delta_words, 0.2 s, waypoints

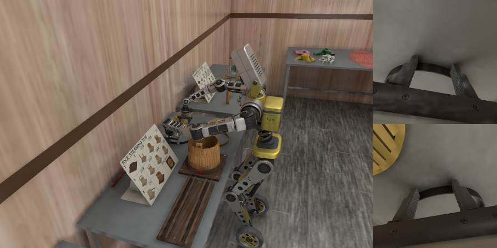R -63 1111 1886, -11 94 -32, 94 0 -33, 61. L -137 1114 1677, 11 94 31, -94 0 34, 61. Base. Camera 1117, -2 50 87, 100 4 0

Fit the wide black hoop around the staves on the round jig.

R left 4 near 11 tipnear 1 close 1 L right 5 up 1 away 12 tipaway 1 close 1 B500500500
